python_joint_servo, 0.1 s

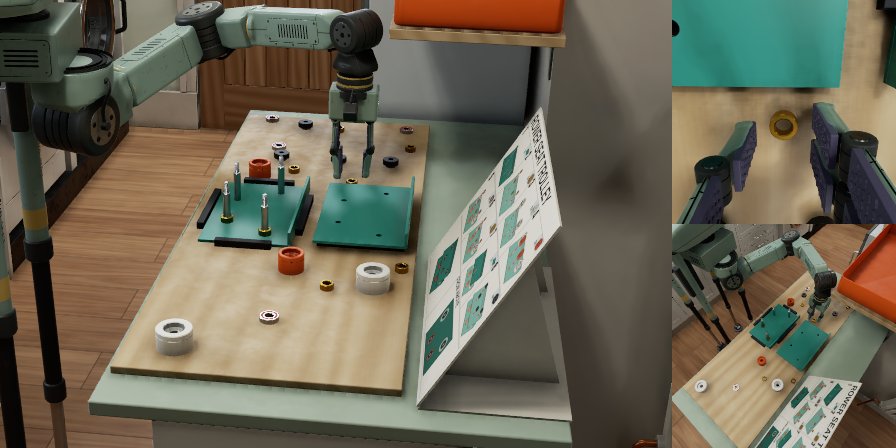R joints -63 101 78 105 76 99 53, 693 78 51, 0 0 -100, -99 12 0, 37. Torso joints 619. Base. Camera 617 -1783 796, 2 91 -42, 100 -2 2
arm.servo_j([-1.104, 1.757, 1.353, 1.834, 1.331, 1.730, 0.924])
arm.gripper.move(0.037)
torso.move(0.619)
base.move(0.000, 0.000, 0.000)

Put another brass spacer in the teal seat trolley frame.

arm.servo_j([-1.108, 1.741, 1.372, 1.848, 1.350, 1.714, 0.921])
